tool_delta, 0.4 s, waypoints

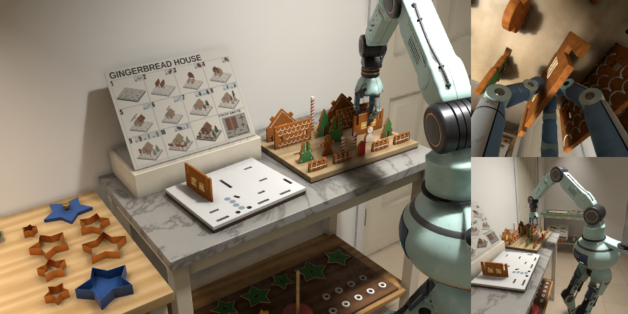R 422 692 1690, 0 100 0, -49 0 87, 9, tips 0 -15 147, 6 5 148, -12 7 147. Camera 1628, -2 44 90, 100 5 0

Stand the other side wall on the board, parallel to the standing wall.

R500500483500500501491t500513494i487491490m513492493
